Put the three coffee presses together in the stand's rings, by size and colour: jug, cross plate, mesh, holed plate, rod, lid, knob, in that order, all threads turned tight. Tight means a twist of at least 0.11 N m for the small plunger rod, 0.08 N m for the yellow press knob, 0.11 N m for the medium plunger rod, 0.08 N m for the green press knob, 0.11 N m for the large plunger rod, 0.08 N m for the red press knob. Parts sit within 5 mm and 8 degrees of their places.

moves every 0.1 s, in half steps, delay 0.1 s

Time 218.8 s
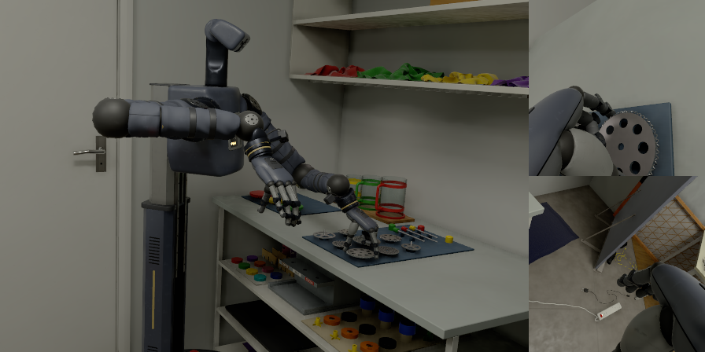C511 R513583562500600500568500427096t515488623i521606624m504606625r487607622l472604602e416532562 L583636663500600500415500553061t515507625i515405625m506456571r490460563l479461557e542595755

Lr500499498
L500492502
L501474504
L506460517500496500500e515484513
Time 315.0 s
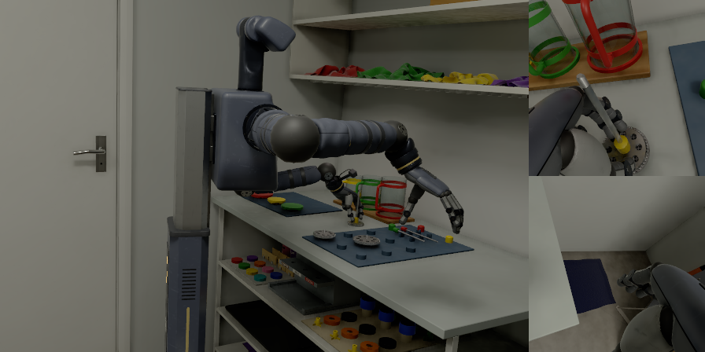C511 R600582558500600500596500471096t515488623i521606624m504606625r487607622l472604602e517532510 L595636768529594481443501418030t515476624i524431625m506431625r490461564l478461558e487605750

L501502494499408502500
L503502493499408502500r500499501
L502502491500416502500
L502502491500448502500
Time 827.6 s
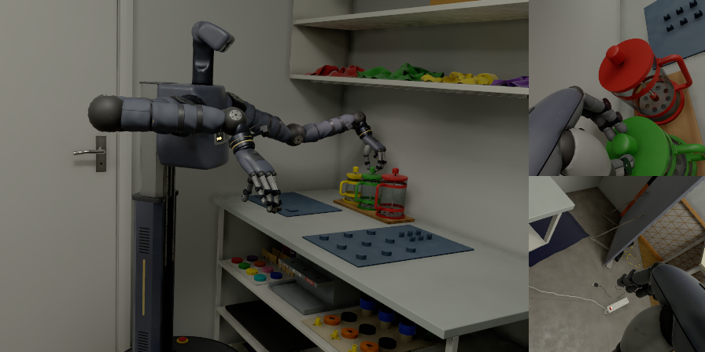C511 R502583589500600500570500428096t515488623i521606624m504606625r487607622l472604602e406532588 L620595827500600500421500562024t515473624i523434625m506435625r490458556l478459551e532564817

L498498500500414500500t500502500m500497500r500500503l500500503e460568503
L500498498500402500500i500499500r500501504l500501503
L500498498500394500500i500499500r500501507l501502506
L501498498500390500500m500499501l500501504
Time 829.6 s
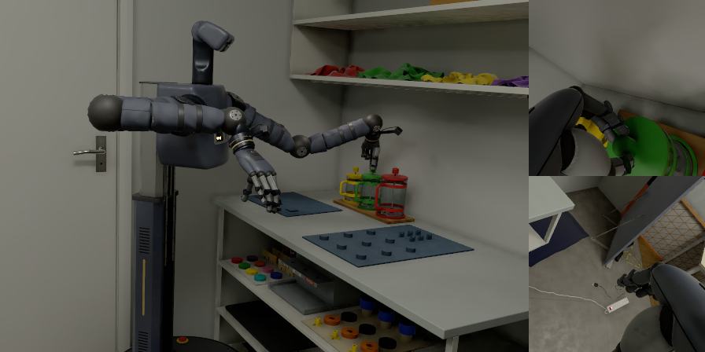C511 R502583589500600500570500428096t515488623i521606624m504606625r487607622l472604602e406531588 L619595827500600500481500402018t515471624i524438625m507438625r490460565l479460559e538573797

L500512500r500500497
Lt504468487i497515495m499514494r500500497l501500498
L500514502t504465484i497517493m499516493l501499498
Lr500500497l500499498
Lr500500497l500500498
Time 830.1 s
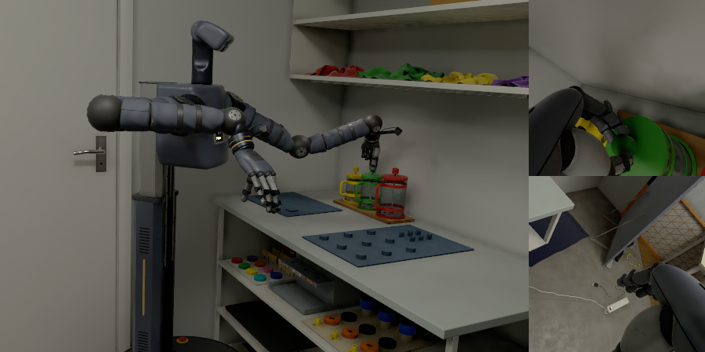C511 R502583589500600500570500428096t515488623i521606624m504606625r487607622l472604602e406531588 L619595827501600501481501402016t515469624i524438625m505439624r490460561l479460555e538573797

Ll500500498
L500516502r500499497l500500498
L500516502499514502500
L500516502499550502500
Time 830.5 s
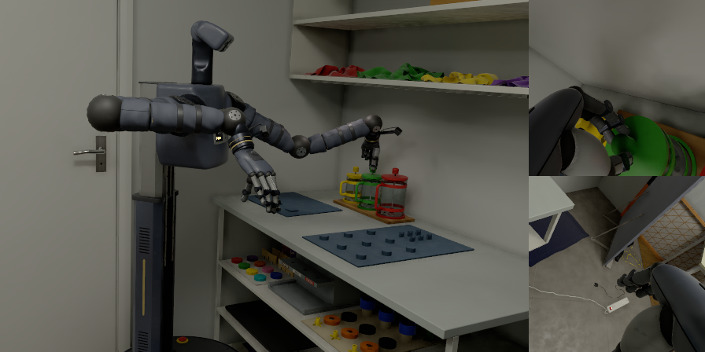C511 R502583589500600500570500428096t515488623i521606624m504606625r487607622l472604602e406531588 L619595827501600501480501402016t515469624i524438625m505439624r491459558l479460553e538574797

L500518502499580502500t504466485m501515493r499499499l500499499
L500516502499592502500
L500516502499594502500
L502516500500574500500t500466485i496518493r500498499l500499499
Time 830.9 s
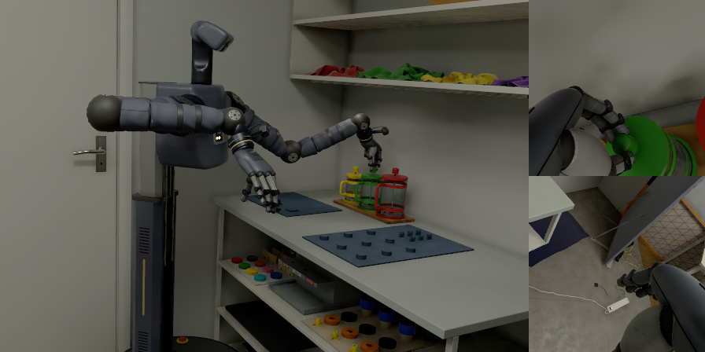C511 R501583589500600500570500428096t515488623i521606624m504606625r487607622l472604602e406531588 L619595827500600500430500429016t518469624i525437625m507439624r490458556l478459552e530580806

L501516498500538500500t499467485i496519493m499513494
hold
hold
Lt497467484
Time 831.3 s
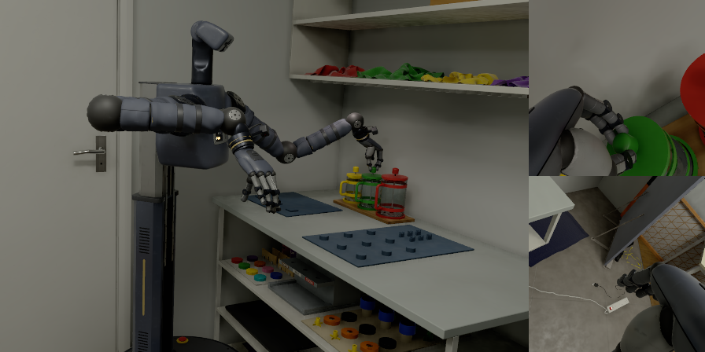C511 R502583589500600500570500428096t515488623i521606624m504606625r487607622l472604602e406531588 L619595827501600500415501448016t520469624i523437625m506440624r490457556l478458551e526582811

L501518498499520502500
L502520500499554502500t496467485
L502522500501578504500
L502524500501584504500
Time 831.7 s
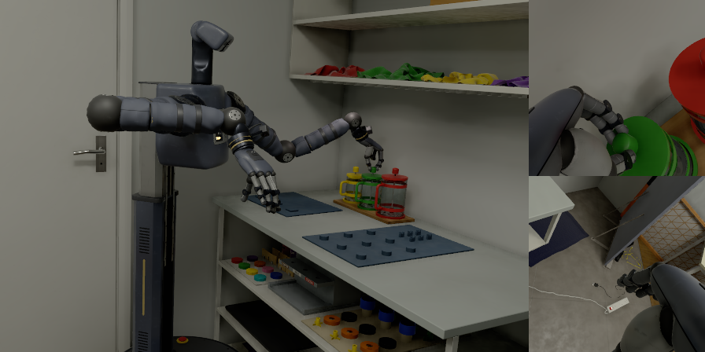C511 R501583589500600500570500428096t515488623i521606624m504606625r487607622l472604602e406531588 L619595828501600500404501471016t519469624i523437625m506439624r490457556l478458551e524581813

L502524500499584502500
L502526500499586502500t495467485
L502526500499586504500
L502528500501586504500
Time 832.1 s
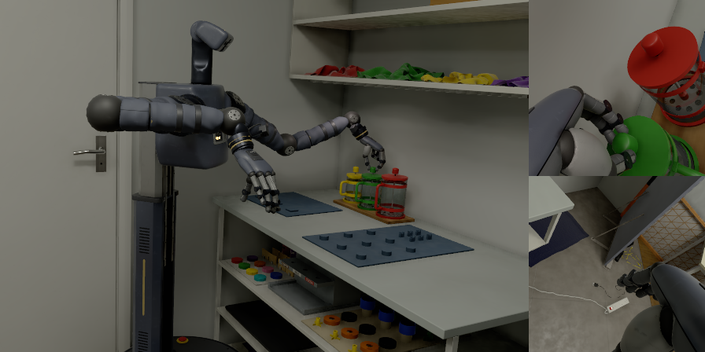C511 R501583589500600500570500428096t515488623i521606624m504606625r487607622l472604602e406531588 L620595828501600500405501532016t519469624i523436625m506440624r490457556l478458551e525575818

L502528500500568502500
L501526498499534502500t500466485i498519493m500514493
L500526498499498504500
L500528498501466504500
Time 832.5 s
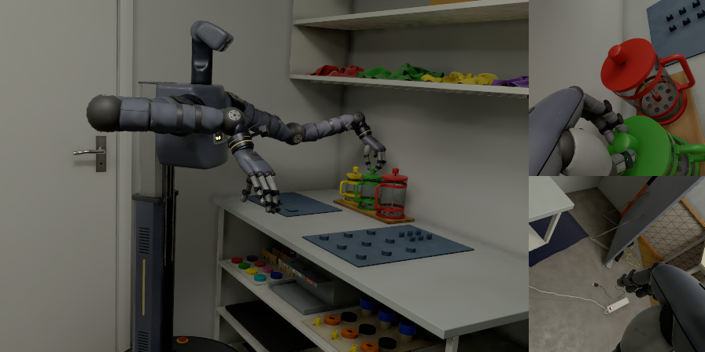C511 R501583589500600500570500428096t515488623i521606624m504606625r487607622l472604602e406531588 L620595828502600500422502563016t520469624i524437625m506440624r490457556l478458551e532563817

L499528496501462504500
L499526496501480504500
hold
L501528498499500504500
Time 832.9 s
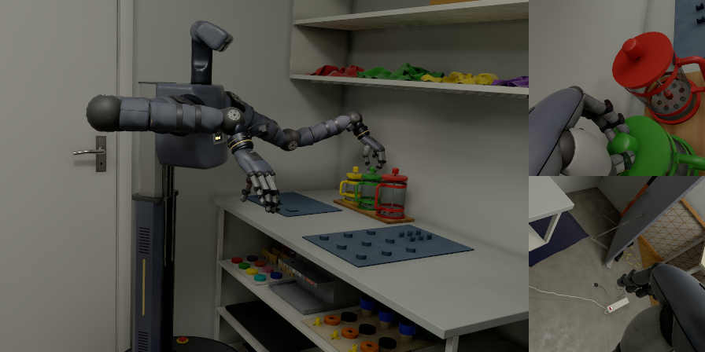C511 R501583589500600500570500428096t515488623i521606624m504606625r487607622l472604602e406531588 L620595828502600500411501546016t518469624i525437625m507438624r490457556l478458551e528570818

hold
hold
L500524498t500482494i498509497m499508497
L500520498t501500500i500501500m500501500
L501518498t500502500i500499500m500499500
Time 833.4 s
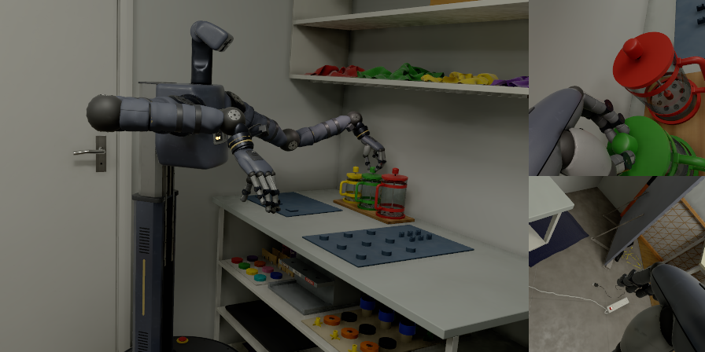C511 R501583589500600500570500428096t515488623i521606624m504606625r487607622l472604602e406531588 L620595828501600500411501546016t518469624i525437625m507438624r490457556l478458551e528570818

L500514498t500502500i500497500m501497500
L500508498t500502500i500496500m500496500
L500496500t499507500i500492500m500492500r500501502l500501501
L500492500t498517500i500485500m500484501r500504504l501503503
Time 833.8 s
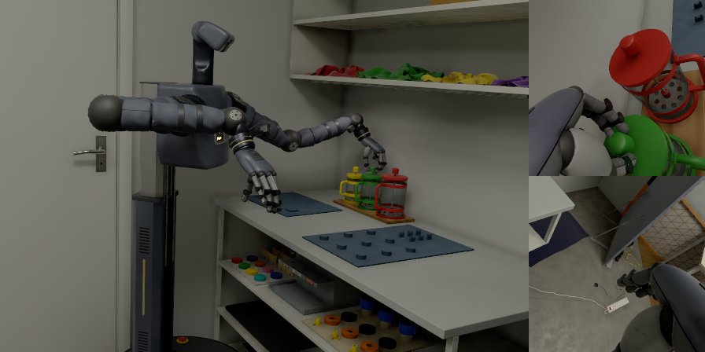C511 R502583589500600500570500428096t515488623i521606624m504606625r487607622l472604602e406532588 L620597827500600500411500546023t518473624i525435625m507435624r490457556l478458551e528570818

L500492500t498518500i499483500m500483501r500501505l501502506
L500480500t498512500m499487501r500501503l500501504
L498464499m499494500r500500506l500500502
L491448496r500501505l500500502
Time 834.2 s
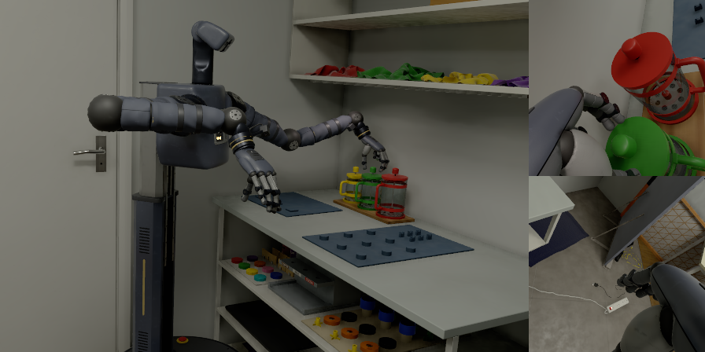C511 R502583589500600500570500428096t515488623i521606624m504606625r487607622l472604602e406531588 L620595827500600500412500547058t516490624i524417625m507418625r490459560l478460556e529569818

L477442489
L454458478r500500502
L432482467l500500502
L423494461
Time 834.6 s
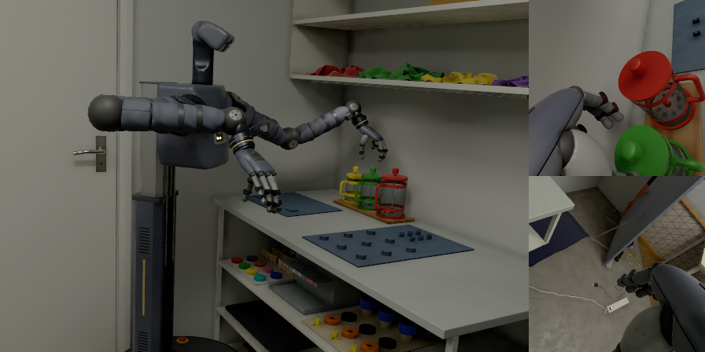C511 R502583589500600500570500428096t515488623i521606624m504606625r487607622l472604602e406531588 L615584825500600500411500546060t515491624i524416625m506416625r490460565l478460557e526570821

L421498461
L420498459l501500501e452550507
L420500459
L428500464l501501501e457534508
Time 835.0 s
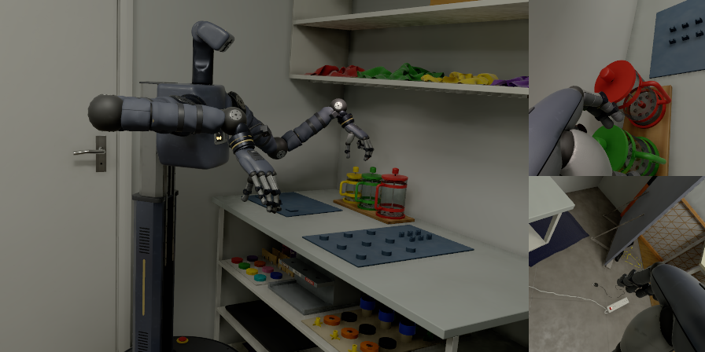C511 R502583589500600500570500428096t515488623i521606624m504606625r487607622l472604602e406532588 L598583816501600500411500546060t515491624i524416625m506416625r490460566l478460559e515581824

L437500470e454516523
L451500477e464508521
L467500483
L484500492
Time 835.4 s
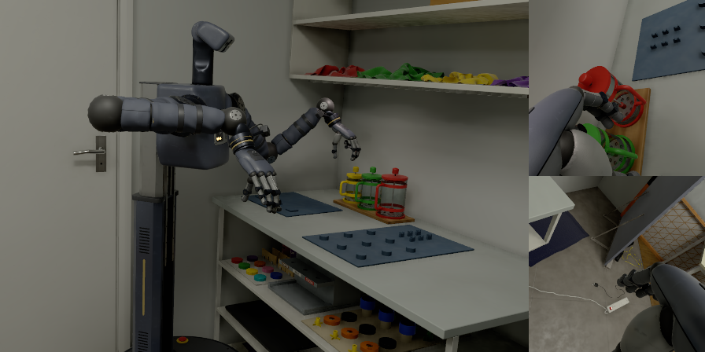C511 R502583589500600500570500428096t515488623i521606624m504606625r487607622l472604602e406532588 L584582809500600500411500546060t515491624i524416625m506416625r490460566l479461560e505586827

hold
hold
L500500500
hold
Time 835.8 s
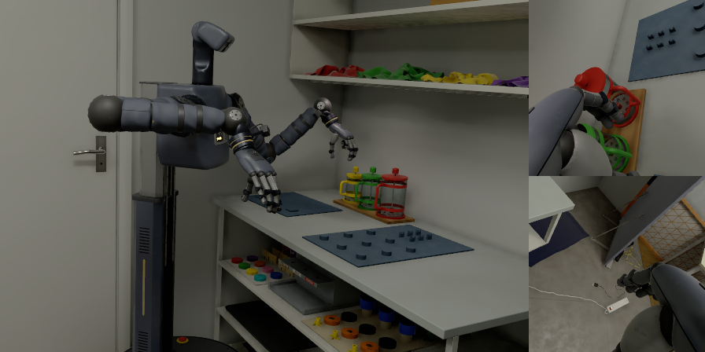C511 R502583589500600500570500428096t515488623i521606624m504606625r487607622l472604602e406532588 L582582808500600500411500546060t515491624i524416625m506416625r490460566l479461560e504587828

hold
hold
hold
hold
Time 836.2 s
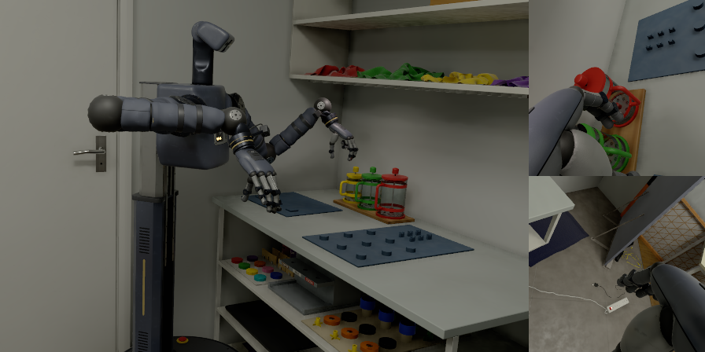C511 R502583589500600500570500428096t515488623i521606624m504606625r487607622l472604602e406532588 L582582807500600500411500546060t515491624i524416625m506416625r490460566l479461560e504587827

hold
hold
hold
hold
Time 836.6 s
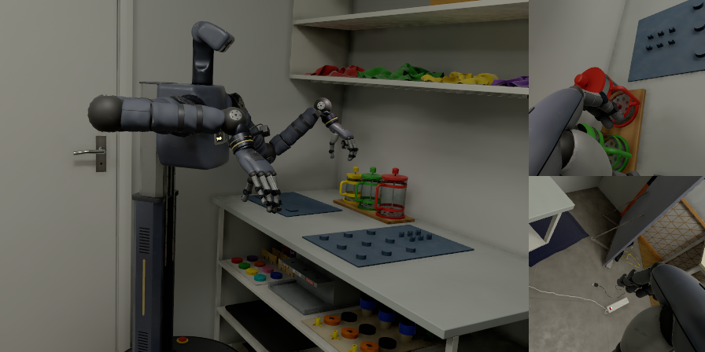C511 R502583589500600500570500428096t515488623i521606624m504606625r487607622l472604602e406532588 L582582808500600500411500546060t515491624i524416625m506416625r490460566l479461560e505587827

done
